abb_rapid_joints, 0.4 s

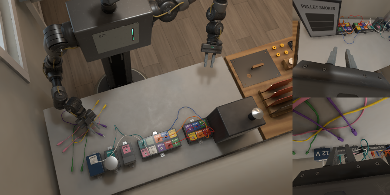R joints -16 19 7 121 -52 -45 -143, 411 -255 58, 63 31 -71, -44 90 0, 26. L joints 39 110 -111 129 29 6 59, 291 484 220, 75 -34 -57, -41 -91 1, 26. Torso joints 845. Base. Camera 778 -96 1489, -31 13 -94, 32 95 2
T_ROB_R: MoveAbsJ [-16.1,18.8,7.2,121.3,-52.1,-45.0,-142.9], vmax, fine, tool0;
T_ROB_R: g_MoveTo 26.0;
T_ROB_L: MoveAbsJ [38.6,109.7,-111.1,129.1,28.8,5.6,58.8], vmax, fine, tool0;
T_ROB_L: g_MoveTo 25.9;
Set_torso [845.0];
Set_base [0.0,0.0,0.0];

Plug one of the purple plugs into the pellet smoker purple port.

T_ROB_R: MoveAbsJ [-16.5,18.2,7.3,120.7,-50.9,-44.9,-144.6], vmax, fine, tool0;
T_ROB_L: MoveAbsJ [38.6,109.7,-111.1,129.1,28.8,5.7,58.8], vmax, fine, tool0;
